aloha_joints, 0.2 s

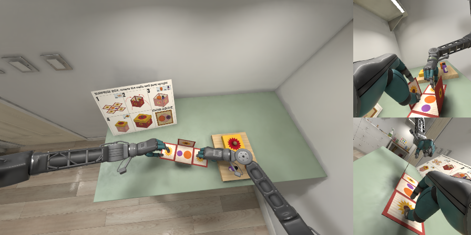R joints -16 39 -13 114 88 -58 -74, 343 -145 23, 8 39 -92, 17 90 40, 15, tips 16 27 123, 15 70 125, 6 43 74, -10 40 66. L joints 83 61 -129 120 40 24 35, 348 60 127, -7 -68 -73, -40 69 -60, 18, tips 15 -24 124, 15 -70 125, 6 -43 75, -10 -41 66. Torso joints 470. Base. Head 0 62. Camera 225 -1 735, 47 0 -88, 0 -100 0
[1.441, 1.062, -2.255, 2.093, 0.694, 0.426, 0.619, 0.19, 0.015, -0.024, 0.124, 0.015, -0.070, 0.125, 0.006, -0.043, 0.075, -0.010, -0.041, 0.066, -0.281, 0.672, -0.220, 1.991, 1.544, -1.009, -1.295, 0.15, 0.016, 0.027, 0.123, 0.015, 0.070, 0.125, 0.006, 0.043, 0.074, -0.010, 0.040, 0.066, 0.470, 0.000, 0.000, 0.000, 0.000, 1.083]

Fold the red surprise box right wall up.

[1.360, 0.951, -2.211, 1.798, 0.357, 0.767, 0.711, 0.19, 0.015, -0.023, 0.125, 0.015, -0.070, 0.125, 0.006, -0.043, 0.075, -0.010, -0.041, 0.066, -0.285, 0.654, -0.231, 1.955, 1.551, -1.003, -1.341, 0.46, 0.009, -0.002, 0.124, 0.015, 0.070, 0.125, 0.006, 0.043, 0.074, -0.010, 0.040, 0.065, 0.468, 0.000, 0.000, 0.000, 0.003, 1.082]
